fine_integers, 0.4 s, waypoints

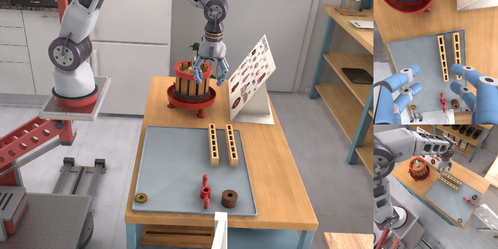R 748 -88 276, 0 0 -100, 99 -13 0, 52, tips 19 -34 146, 18 34 146, -18 34 146, -18 -34 146. Base. Camera 645 -1350 859, 2 85 -53, 100 1 5
74829,-8768,27552,-23654,-20673,12,5195,1853,-3401,14645,1842,3394,14630,-1842,3383,14646,-1842,-3364,14643,0,0,0

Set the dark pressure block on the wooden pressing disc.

77507,-22719,20262,-24196,-20155,126,5215,1849,-3432,14695,1842,3407,14610,-1842,3356,14642,-1842,-3331,14629,1,-10,0
